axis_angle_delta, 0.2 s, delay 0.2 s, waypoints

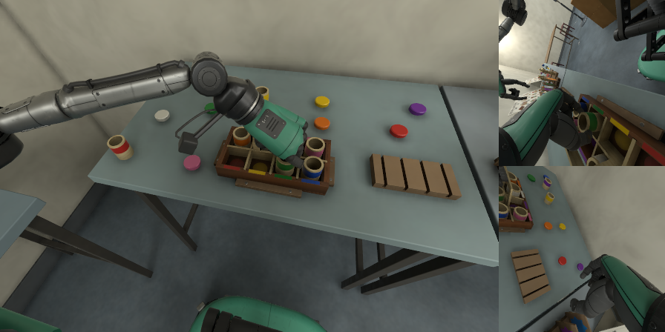R 519 -319 189, 9 -14 -99, 82 58 -1, 28, tips 15 17 124, 15 76 126, 7 44 74, -10 40 66, -21 39 60. L 442 32 68, 38 -18 -91, 43 90 0, 21, tips 15 -21 124, 15 -71 125, 7 -45 63, -10 -43 56, -22 -42 51. Base. Camera 158 20 429, 56 18 -81, 24 -97 -5

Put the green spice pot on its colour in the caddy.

right position: 0.0 0.0 0.0; gripper: 2.9; thumb: -0.1 0.0 0.0; middle: 0.0 0.0 -0.1; ring: 0.0 0.0 -0.1; little: 0.0 0.0 0.0
left position: 0.0 0.0 -1.1; rotation: -0.45 -0.87 0.21 0.4; gripper: 0.7; thumb: 0.1 -1.4 -0.3; index: 0.1 1.3 -0.3; middle: 0.0 0.0 0.0; ring: 0.0 0.0 0.0; little: 0.1 0.1 0.1
base: 0.0 0.0 0.0
